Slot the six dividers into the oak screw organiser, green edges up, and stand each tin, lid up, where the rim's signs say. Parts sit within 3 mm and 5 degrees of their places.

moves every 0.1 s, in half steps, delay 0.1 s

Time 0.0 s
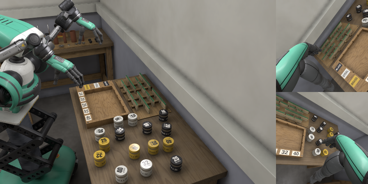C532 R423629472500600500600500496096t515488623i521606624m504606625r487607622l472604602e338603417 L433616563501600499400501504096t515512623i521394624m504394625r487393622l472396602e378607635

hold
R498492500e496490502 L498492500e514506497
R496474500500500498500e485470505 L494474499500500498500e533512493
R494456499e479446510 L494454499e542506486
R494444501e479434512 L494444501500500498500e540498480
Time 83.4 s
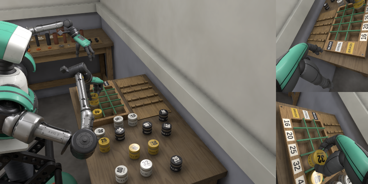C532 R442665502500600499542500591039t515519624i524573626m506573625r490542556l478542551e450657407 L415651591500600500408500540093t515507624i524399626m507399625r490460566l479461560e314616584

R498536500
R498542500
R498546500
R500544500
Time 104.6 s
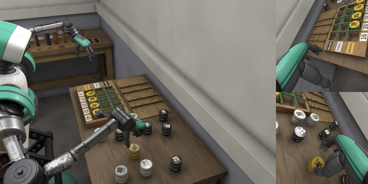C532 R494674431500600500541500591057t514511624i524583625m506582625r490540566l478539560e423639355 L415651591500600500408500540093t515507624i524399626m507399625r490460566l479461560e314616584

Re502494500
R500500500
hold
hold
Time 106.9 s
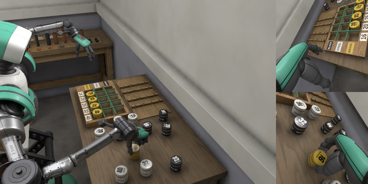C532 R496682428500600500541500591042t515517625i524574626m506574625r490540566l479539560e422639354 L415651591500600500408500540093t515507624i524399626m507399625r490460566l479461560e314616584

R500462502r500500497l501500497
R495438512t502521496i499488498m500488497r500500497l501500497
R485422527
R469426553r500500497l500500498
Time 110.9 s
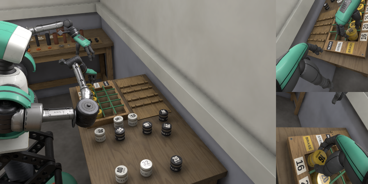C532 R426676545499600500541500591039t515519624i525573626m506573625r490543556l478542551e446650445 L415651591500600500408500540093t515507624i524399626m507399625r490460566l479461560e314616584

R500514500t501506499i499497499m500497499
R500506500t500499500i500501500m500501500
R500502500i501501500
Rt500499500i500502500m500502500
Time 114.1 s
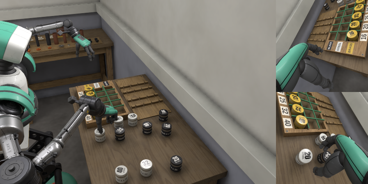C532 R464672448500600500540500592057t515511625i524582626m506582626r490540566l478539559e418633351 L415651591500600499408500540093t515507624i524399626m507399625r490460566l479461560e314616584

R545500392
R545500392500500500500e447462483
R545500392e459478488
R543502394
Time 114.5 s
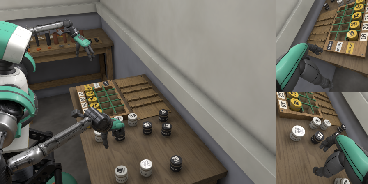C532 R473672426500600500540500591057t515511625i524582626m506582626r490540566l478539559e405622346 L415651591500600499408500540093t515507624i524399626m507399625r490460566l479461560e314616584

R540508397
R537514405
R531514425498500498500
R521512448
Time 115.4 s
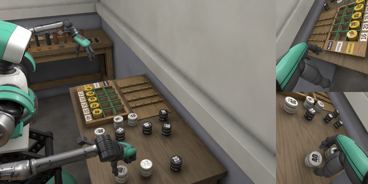C532 R484675399501600500540500592057t515511625i524582626m506582626r490540566l478539559e400620344 L415651591500600500408500540093t515507624i524399626m507399625r490460566l479461560e314616584

R500530504500500502500t500503500i500498500m500497500
R500536504t500505500i500495500m500495500
R500530500m500495500
R498518498t500504500i500495500m500495500
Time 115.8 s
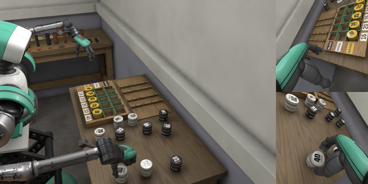C532 R484680399500600500540500592053t515513625i524581626m506580626r490540566l478539559e401621345 L415651591500600500408500540093t515507624i524399626m507399625r490460566l479461560e314616584

Rt500504500i500494500m500495500
Rt500504500i500494500m500495500
Rt500504500i500494500m500494500
Rt500504499i500498499m500498499
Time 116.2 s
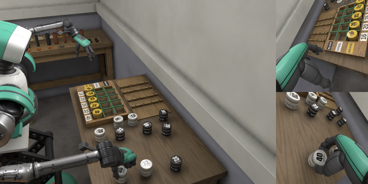C532 R484682399500600500540500592043t515516625i524574626m506575626r490540566l478539559e401621345 L415651591500600500408500540093t515507624i524399626m507399625r490460566l479461560e314616584

Rt501513498i499495499m500495498r500500498l501500498
R500496500t502521496i499492498m500493497r500500497
R500482500t502521496i499491498m500491497l501500497
R500462502t501521496i499489498m500489497r500500497
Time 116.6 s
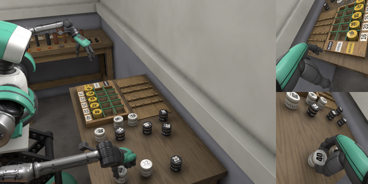C532 R484682399500600500540500592040t515518624i524574625m506573625r490540564l479540557e401621345 L415651591500600500408500540093t515507624i524399626m507399625r490460566l479461560e314616584

R497438512i499488498r500500497l500500498
R493424527l500500498
R486426557i499489498r500500497l500500498
R480442584
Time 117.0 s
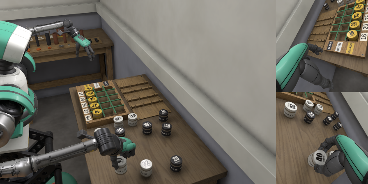C532 R483669403500600500540500591040t515518625i524573626m506573625r490540561l479540555e400620344 L415651591500600500408500540093t515507624i524399626m507399625r490460566l479461560e314616584

R476464602502500500500t502522495r500501497l500501498
R473482608
R473494610
R471496612r500501498l500501498
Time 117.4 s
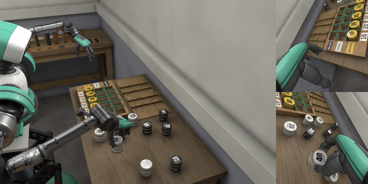C532 R478663423500600500541500591040t515518624i524573626m507573625r490541558l479541553e406623346 L415651591500600500408500540093t515507624i524399626m507399625r490460566l479461560e314616584

R471498612
R471498610
R473498610r499501499
R473498612e580548566
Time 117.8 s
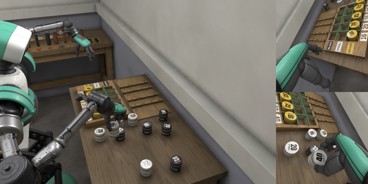C532 R473663445500600500541500591040t515518624i524573626m507573625r490542556l478541551e420633352 L415651591500600500408500540093t515507624i524399626m507399625r490460566l479461560e314616584

R471500612e577540574
R471498610e574534584
R471498610e568532587
R473498608e561524594
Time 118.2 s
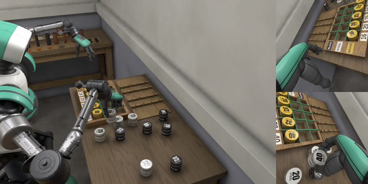C532 R468663468500600500541500591040t515518624i524573626m507573625r490542556l478541551e436642367 L415651591500600500408500540093t515507624i524399626m507399625r490460566l479461560e314616584

R474502604e551518593
R475506594e540514586
R479510574
R487508553
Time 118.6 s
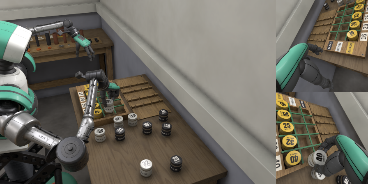C532 R463664489500600500541500591040t515518624i524573626m507573625r490542556l478541551e447646385 L415651591500600500408500540093t515507624i524399626m507399625r490460566l479461560e314616584

R493504525
R497500508
hold
R498498498500500500500
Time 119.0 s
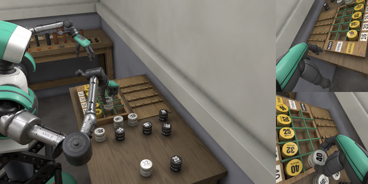C532 R462665494500600500541500591040t515518624i524573626m507573625r490542556l478541551e449647392 L415651591500600500408500540093t515507624i524399626m507399625r490460566l479461560e314616584

hold
R500500500
R500510500
R500520500
R500534500
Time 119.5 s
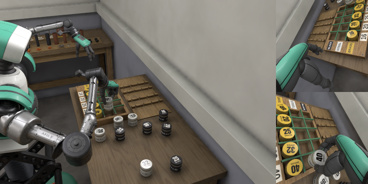C532 R462665494500600500541500591040t515518624i524573626m507573625r490542556l478541551e449648392 L415651591500600500408500540093t515507624i524399626m507399625r490460566l479461560e314616584

R498542502
R498546500
R500544500
R500536500
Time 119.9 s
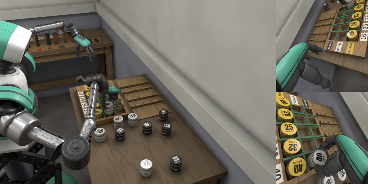C532 R462674494500600500541500591040t515518624i524573626m507573625r490542556l478541551e448651391 L415651591500600500408500540093t515507624i524399626m507399625r490460566l479461560e314616584

R500528500t502516497i499492498m499493498r500501500
R500516498t501506499i500497499m500497499r500501500
R500508498t500499500i500501500m500501500r500499500
Rt499499500i500501500r500499500
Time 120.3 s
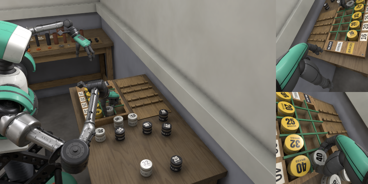C532 R462680494500600500541500591041t515518624i524573625m506573625r490543556l478541551e446654389 L415651591500600500408500540093t515507624i524399626m507399625r490460566l479461560e314616584

Rt499498500i500502500m500502500
Rt500498500i500502500m500502500
Rt500495500i500506500m500506500r500500501l500499501
Rt500494500i500507500m500507500r500498503l501498503
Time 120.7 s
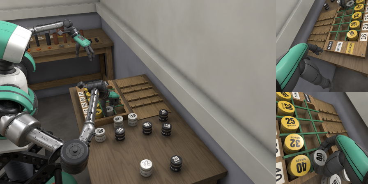C532 R462680494500600500541500591046t515515624i524576625m506576625r490542556l478541551e446654389 L415651591500600500408500540093t515507624i524399626m507399625r490460566l479461560e314616584

Rt500496500r500499506l501498505
hold
R500494500i499501500r500500503
R500474498r500500502l500500502
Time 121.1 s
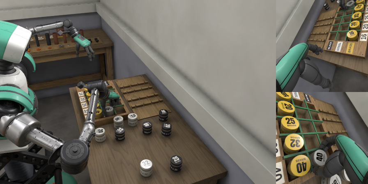C532 R462680494500600500541500591057t515511625i524582625m506582625r490541562l479539556e446654389 L415651591500600500408500540093t515507624i524399626m507399625r490460566l479461560e314616584

R505454490t500501500r500500502
R522456458r500500502l500500502
R539470425r500500502
R552486403r500500502l500500502e466472414
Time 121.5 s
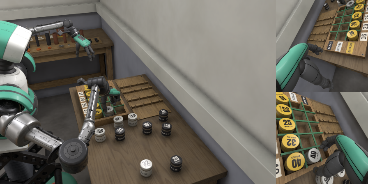C532 R465673489500600500541500591057t515511625i523583625m506582625r490540564l478539558e446651387 L415651592500600499408500540093t515507624i524399626m507399625r490460566l479461560e314616584

R554494397r500500502
R556500397
R556500399
R556500397l501500500
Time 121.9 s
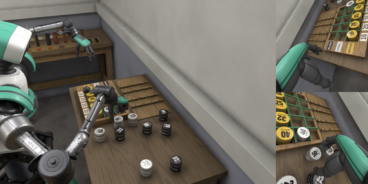C532 R475672468500600501541499591057t515511625i523583625m506582625r490540566l478539559e438646371 L415651591500600499408500540093t515507624i524399626m507399625r490460566l479461560e314616584

R556500395
R556500395
R556500397
R556500399
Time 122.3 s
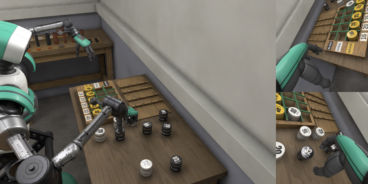C532 R487672447500600501541500591057t515511625i523583625m506582625r490540566l479539559e429641360 L415651591500600499408500540093t515507624i524399626m507399625r490460566l479461560e314616584

R556500397
R556500397
R554502397
R554508401
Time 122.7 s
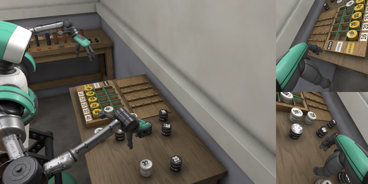C532 R498672426500600501541500591057t515511625i523583625m506582625r490540566l479539559e424637355 L415651591500600499408500540093t515507624i524399626m507399625r490460566l479461560e314616584

R549512408
R539516425
R527512446
R515506473
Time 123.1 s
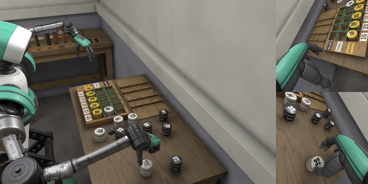C532 R507674408499600501541499591057t515511625i523583625m506582625r490540566l479539559e423637355 L415651591500600500408500540093t515507624i524399626m507399625r490460566l479461560e314616584

hold
hold
R500502502
R500514502498500498500
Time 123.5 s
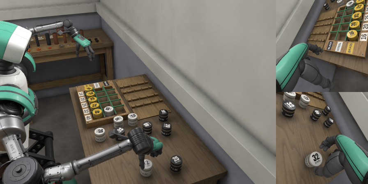C532 R508675406500600500541500591057t515511625i523583625m506582625r490540566l479539559e423638355 L415651591500600500408500540093t515507624i524399626m507399625r490460566l479461560e314616584

R500528502t500502500i500497500m500497500
R500534500t500505500i500495500m500495500e498496498
R498530500m500495500
R500516500t500504500i500495500m500495500
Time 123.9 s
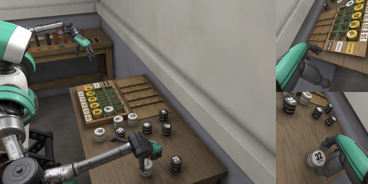C532 R508680407500600500540500591051t515514625i523579625m506579625r490540566l479539559e423638355 L415651591500600500408500540093t515507624i524399626m507399625r490460566l479461560e314616584

Rt500504500i500495500m500495500
Rt500504500i500495500m500495500
Rt500500499i500495500m500495500
Rt500501500i500499500m500499500
Rt501509499i500497500m500496499r500500499l500500499
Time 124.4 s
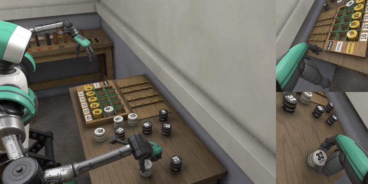C532 R508682407501600500541500591043t515516624i523573626m506573626r490540566l479539559e423638354 L415651591500600500408500540093t515507624i524399626m507399625r490460566l479461560e314616584

R500496500t501518498i500495499m500494498r500500497l500500497
R500480500t502523496i499491498m500491497
R498460502t501520496r500500497
R493436513t501522495i499488497m499488496r500500497l501501498
R485422529l501501498
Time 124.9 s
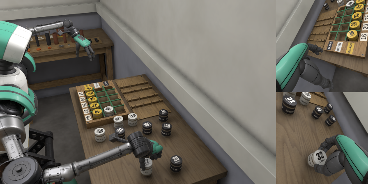C532 R508678407501600500541500591040t515519625i524573626m507573626r490540563l479539557e423637354 L415651591500600500408500540093t515507624i524399626m507399625r490460566l479461560e314616584

R470426557500500502500r500500497l501501498
R458444580r500500497l500500498
R448466597
R446484601i498489498r500501497l500500498
